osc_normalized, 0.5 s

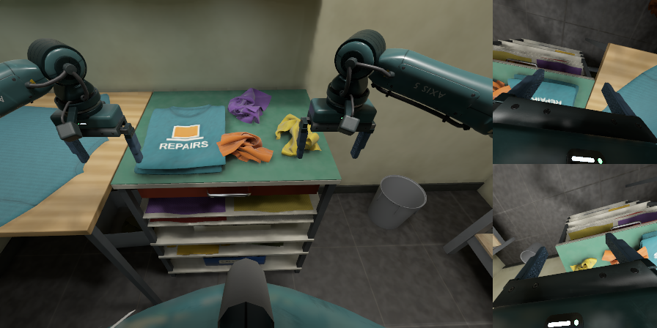R 497 -179 1001, 0 0 -100, 0 100 0, 110. L 494 299 991, 0 0 -100, 0 100 0, 110. Base. Head 0 46. Camera 110 0 1362, 70 0 -72, 0 -100 0

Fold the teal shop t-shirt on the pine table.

[0.000, 0.000, 0.000, 0.000, 0.000, 0.000, -1.00, 0.000, 0.000, 0.000, 0.000, 0.000, 0.000, -1.00, 0.039, 0.168, 0.000, 0.000, 0.000]
